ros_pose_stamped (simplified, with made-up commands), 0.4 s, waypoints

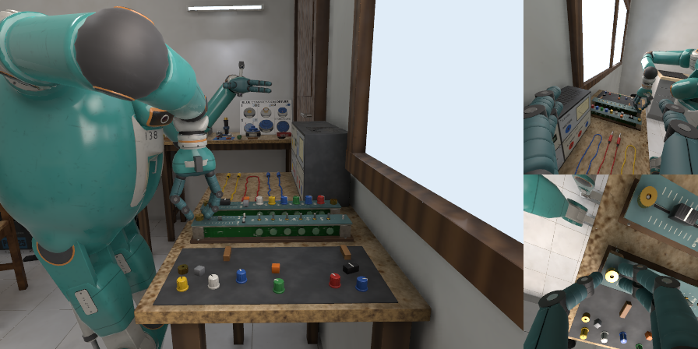R 274 -151 61, 1 0 -100, 90 43 1, 20, tips 0 -19 145, 12 18 147, -12 18 147. L 368 293 339, 29 -96 -7, -96 -29 4, 126, tips 0 75 145, 12 -74 147, -12 -74 147. Base. Camera 425 -809 314, -1 97 -25, 100 1 -2
right_pose: {position: {x: 0.2741, y: -0.1507, z: 0.0611}, orientation: {x: 0.535, y: 0.845, z: 0.003, w: 0.004}}
right_gripper: {position: 0.0203}
right_thumb: {thumb_x: 0.0000, thumb_y: -0.0193, thumb_z: 0.1453}
right_index: {index_x: 0.0115, index_y: 0.0179, index_z: 0.1466}
right_middle: {middle_x: -0.0115, middle_y: 0.0182, middle_z: 0.1471}
left_pose: {position: {x: 0.3684, y: 0.2931, z: 0.3391}, orientation: {x: 0.597, y: -0.424, z: 0.538, w: 0.419}}
left_gripper: {position: 0.1261}
left_thumb: {thumb_x: 0.0000, thumb_y: 0.0752, thumb_z: 0.1454}
left_index: {index_x: 0.0115, index_y: -0.0741, index_z: 0.1465}
left_middle: {middle_x: -0.0115, middle_y: -0.0741, middle_z: 0.1465}
base: {forward: 0.0000, left: 0.0000, turn_left: 0.000}

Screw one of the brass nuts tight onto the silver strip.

right_pose: {position: {x: 0.2754, y: -0.1503, z: 0.0588}, orientation: {x: 0.152, y: 0.988, z: 0.001, w: 0.004}}
right_thumb: {thumb_x: 0.0000, thumb_y: -0.0196, thumb_z: 0.1453}
right_index: {index_x: 0.0115, index_y: 0.0174, index_z: 0.1465}
right_middle: {middle_x: -0.0115, middle_y: 0.0174, middle_z: 0.1471}
left_pose: {position: {x: 0.3682, y: 0.2930, z: 0.3394}, orientation: {x: 0.597, y: -0.424, z: 0.538, w: 0.419}}
